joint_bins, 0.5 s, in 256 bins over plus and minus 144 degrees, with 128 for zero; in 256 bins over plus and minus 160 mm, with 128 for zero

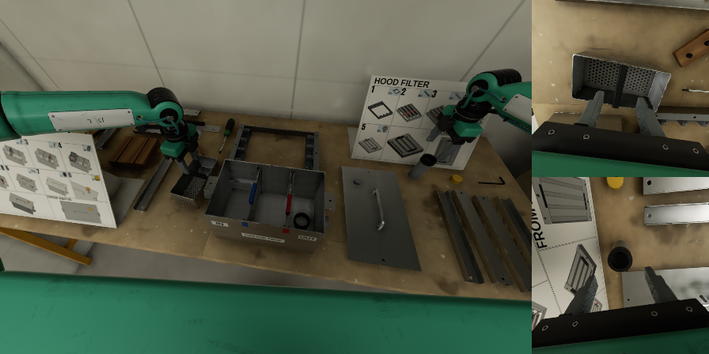R joints 86 63 -93 78 -91 84 -75, 635 -520 153, 0 -1 -100, -100 -1 0, 72. L joints 97 52 -111 109 -91 73 -47, 548 265 128, 1 0 -100, 97 -23 1, 49. Torso joints 717. Base. Head 3 53. Camera 129 3 639, 59 3 -80, 5 -100 0

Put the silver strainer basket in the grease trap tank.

128 128 128 128 128 128 128 167 125 127 126 126 125 124 127 115 128 128 128 128 128 128
